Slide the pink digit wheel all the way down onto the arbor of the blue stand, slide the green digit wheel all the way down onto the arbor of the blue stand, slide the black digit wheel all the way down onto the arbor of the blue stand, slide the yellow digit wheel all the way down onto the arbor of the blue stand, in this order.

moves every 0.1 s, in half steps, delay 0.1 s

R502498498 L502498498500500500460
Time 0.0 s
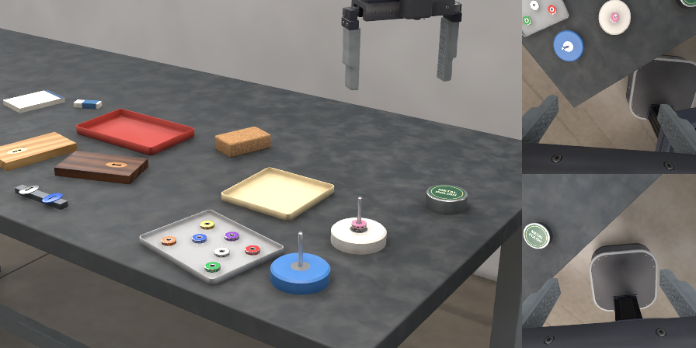C523 R615592564500600500596500528110e679514523 L541581502500600500596500528110e592507444

L500508504500504500460
L499524514500508500460
L496546528500514500500
L491564541500520502500
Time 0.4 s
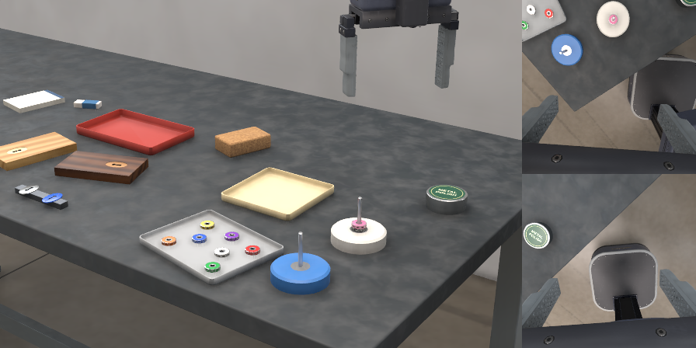C523 R615591564500600500596500528110e679514523 L541584503501600500597500525110e591507446

L487576549500524502460
L487582553502528500460
L487586555502528500463
L487584553502526502500
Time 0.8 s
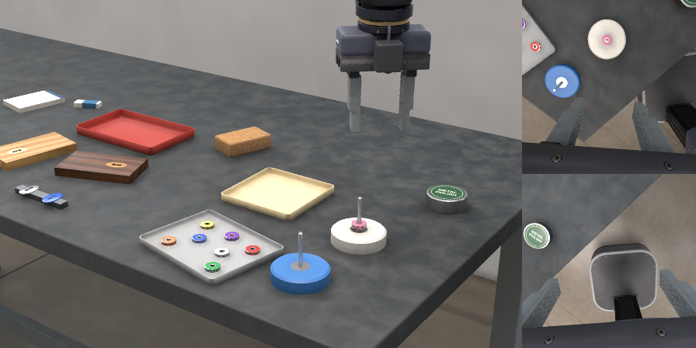C523 R615592564500600500596500528110e679514523 L537603515501600500600499505045e581509457

L487582551502526502500
L487578549500526502500
L491562541500522502500
L494546530502516500500
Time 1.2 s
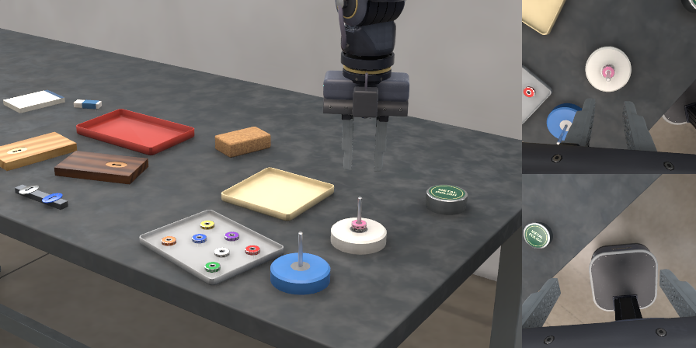C523 R615592564500600500596500528110e679514523 L534621527500600499599500485030e569514472

L497524516502508500500
hold
L502498500
hold
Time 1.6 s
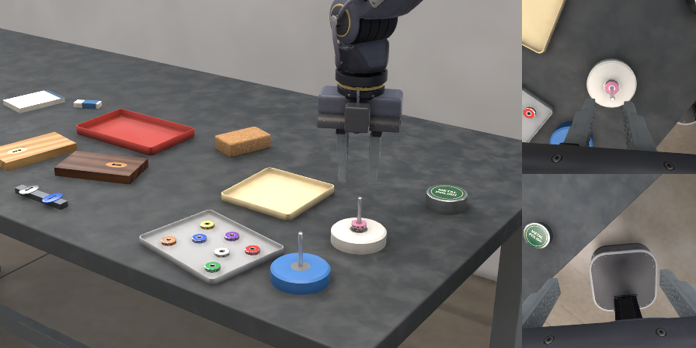C523 R615591564500600500596500528110e679514523 L533626530500600500598500479030e565517478

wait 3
L504496498
hold
L504496498
hold
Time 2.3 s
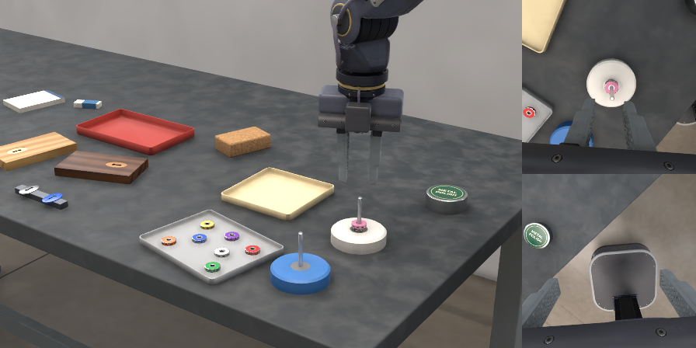C523 R615591564500600500596500528110e679514523 L533626530500600500598500480030e566517478

hold
L502502500
L504518498
L506536496
L506552496
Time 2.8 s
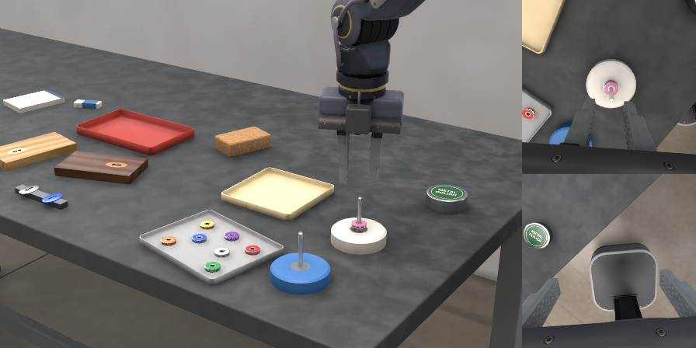C523 R615591564500600500596500528110e679514523 L534627530500600500598500480030e565518478

L506558498
L504552498
L502538498
L502522498
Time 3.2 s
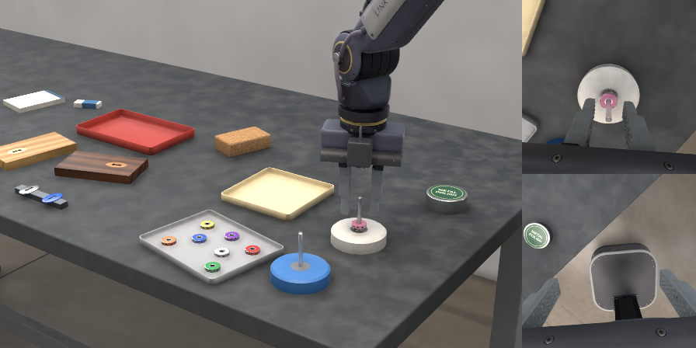C523 R615592564500600500596500528110e679514523 L534639529500600500598500479030e561522484

L502508500
L502500500
hold
L504498498500500500470
hold
L502498500
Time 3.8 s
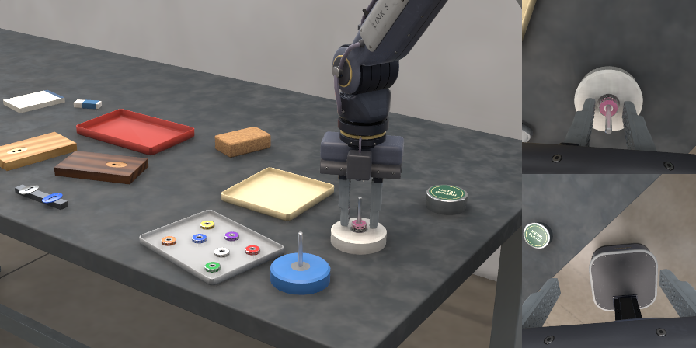C523 R615591564500600500596500528110e679514523 L534643529500600500598500480030e560524485

hold
hold
hold
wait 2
L502484498
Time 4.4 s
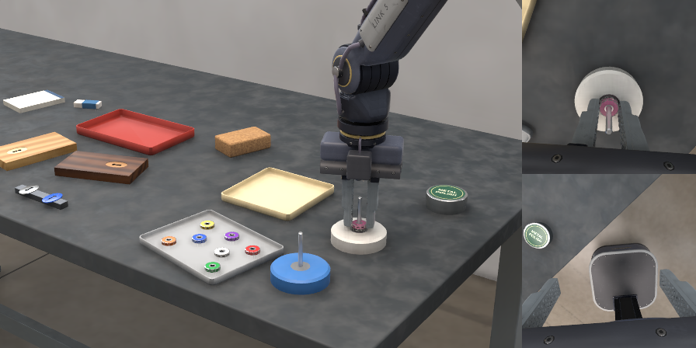C523 R615591564500600500596500528110e679514523 L534643529500600500598500480020e559524486

L502468498
L502458498
L502452500
L502450500
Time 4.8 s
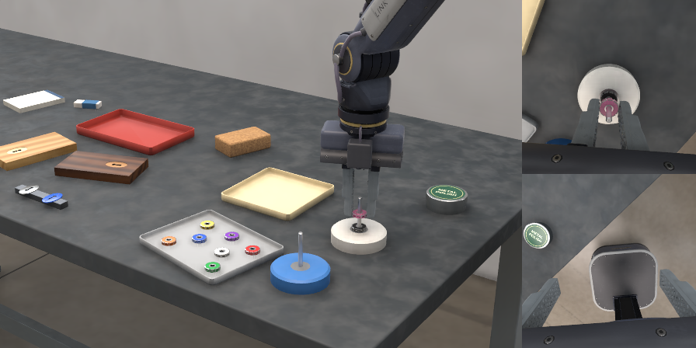C523 R615591564500600500596500528110e679514523 L534637529500600500598500480020e562521483

L500450496
L487450479
L469454458500502500500
L450472437
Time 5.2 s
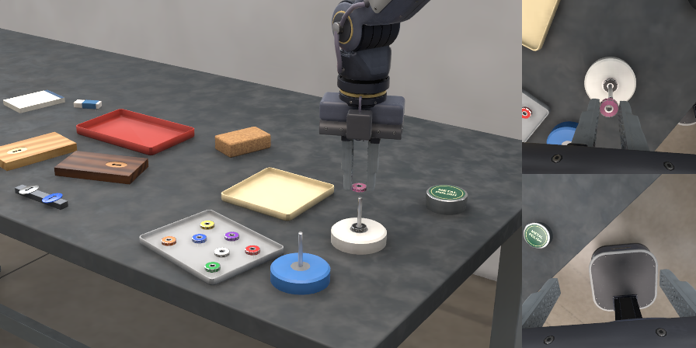C523 R615592564500600500596500528110e679514523 L533626527500600500598500480020e566517477

L437490424500502502500
L435500418500504500500
L441502424
L456500443500502502500
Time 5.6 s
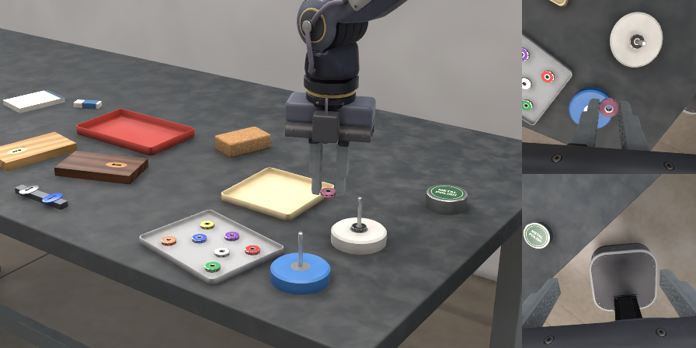C523 R615591564500600500596500528110e679514523 L522623514500600500598500478020e566516470

L469498460
L485498481
hold
hold
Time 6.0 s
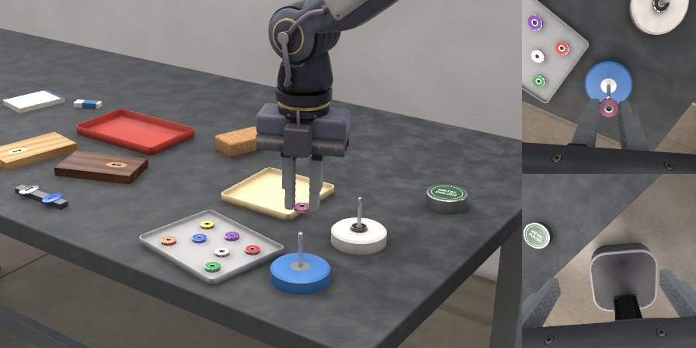C523 R615591564500600500596500528110e679514523 L512624503500600500597500476020e564517468

L504498498
hold
hold
hold
L502510498
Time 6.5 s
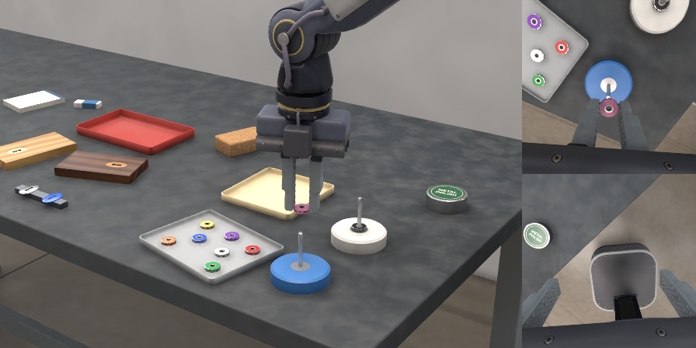C523 R615591564500600500596500528110e679514523 L512624503500600500597500476020e565517468

L500522496
L500526494
L502522496
L502518498
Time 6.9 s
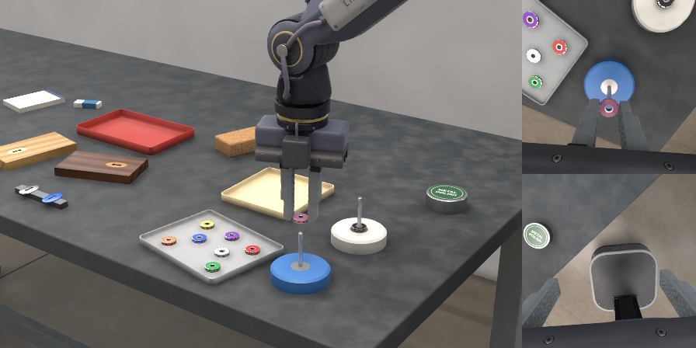C523 R615592564500600500596500528110e679514523 L512628502500600500597500476020e563518470

L502512498
L502510498
L502510498
L502506498
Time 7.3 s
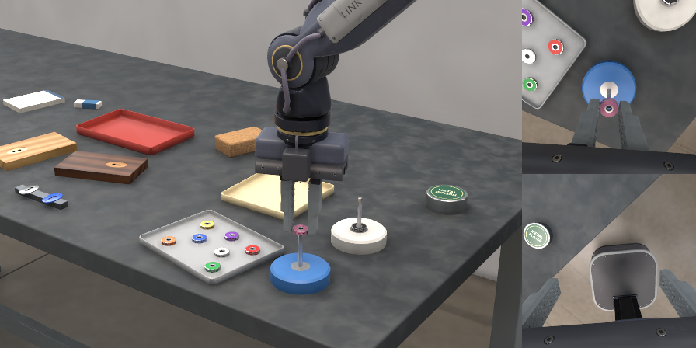C523 R615591564500600500596500528110e679514523 L512631502500600500597500476020e561519471

hold
hold
L502512500
L502526500
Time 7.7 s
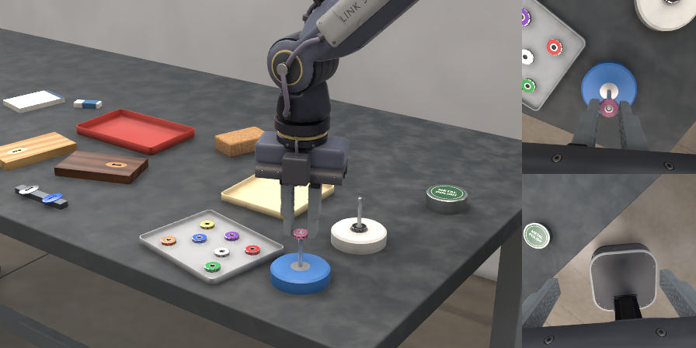C523 R615591564500600500596500528110e679514523 L512632502500600500597500476020e560520471

L502536500
L502536498
L502530498
L504524498
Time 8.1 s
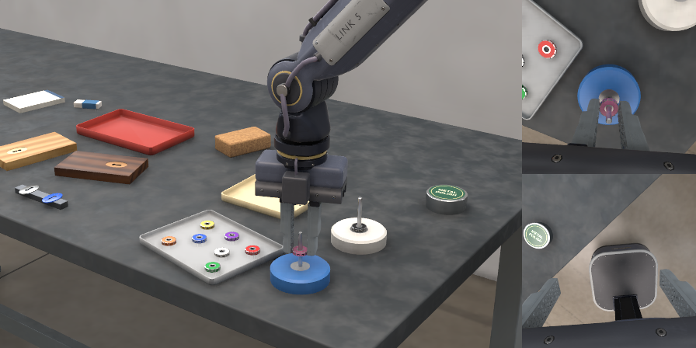C523 R615591564500600500596500528110e679514523 L512639502500600500597500476020e557523473

L504514498
L502506498500500500510
L502502498
hold
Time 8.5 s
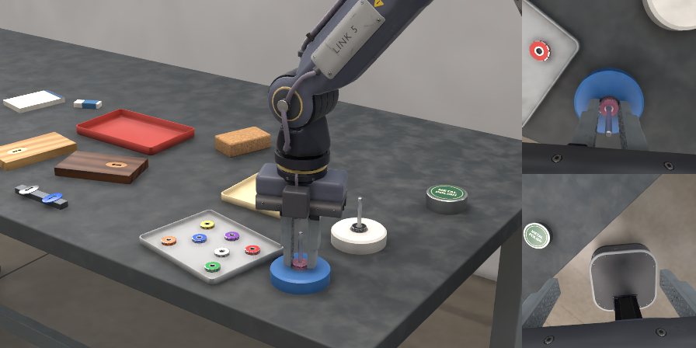C523 R615591564500600500596500528110e679514523 L512644502500600500597500476020e555525474

hold
hold
L502498500
hold
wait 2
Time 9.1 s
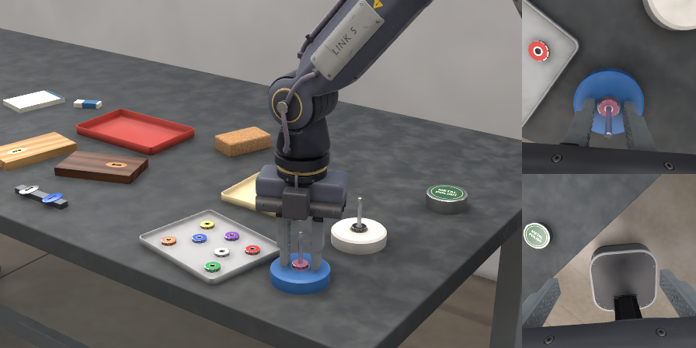C523 R615591564500600500596500528110e679514523 L512644502500600500597500476030e555525475

L502478498
L502456498
L502434500
L496424500
